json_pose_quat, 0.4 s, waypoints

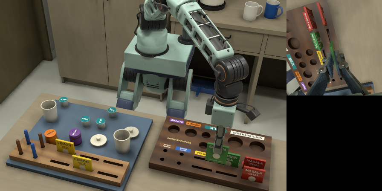R 548 356 156, -1 1 -100, 100 -1 -1, 6. Base. Camera 1372 365 965, -76 -23 -61, -29 96 0
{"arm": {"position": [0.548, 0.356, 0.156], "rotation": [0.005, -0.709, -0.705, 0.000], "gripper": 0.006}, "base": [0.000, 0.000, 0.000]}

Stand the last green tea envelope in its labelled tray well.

{"arm": {"position": [0.540, 0.396, 0.113], "rotation": [0.007, -0.709, -0.705, -0.003], "gripper": 0.007}}
